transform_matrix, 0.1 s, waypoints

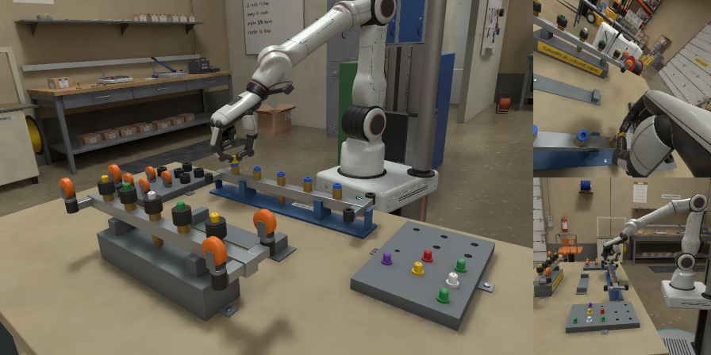R 565 -40 101, 6 -1 -100, 97 -22 6, 0, tips 24 50 154, 26 78 156, 10 64 89, -15 60 80, -31 59 73. Base. Camera 1085 815 402, -56 -76 -33, -79 61 -5
matrix: 0.219 0.974 0.058 0.565 0.976 -0.218 -0.012 -0.040 0.001 0.060 -0.998 0.101; gripper: 0.000; thumb: 0.024 0.050 0.154; index: 0.026 0.078 0.156; middle: 0.010 0.064 0.089; ring: -0.015 0.060 0.080; little: -0.031 0.059 0.073
base: 0.000 0.000 0.000

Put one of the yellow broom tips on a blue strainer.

matrix: 0.220 0.974 0.059 0.564 0.975 -0.220 -0.015 -0.040 -0.002 0.061 -0.998 0.098; gripper: 0.001; thumb: 0.024 0.049 0.154; index: 0.026 0.080 0.156; ring: -0.014 0.060 0.080; little: -0.030 0.059 0.073
